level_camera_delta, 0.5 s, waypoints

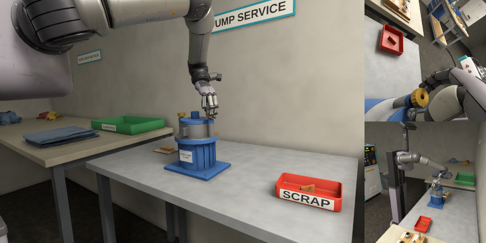R 88 91 713, 0 100 0, 18 0 -98, 36, tips 12 15 104, 20 64 105, 5 64 105, -8 34 56. Base. Camera 292, -1 15 99, 100 5 0

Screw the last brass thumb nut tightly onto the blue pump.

R500499499500357500501t500500500i500500500m499500500r500500499 B500500500
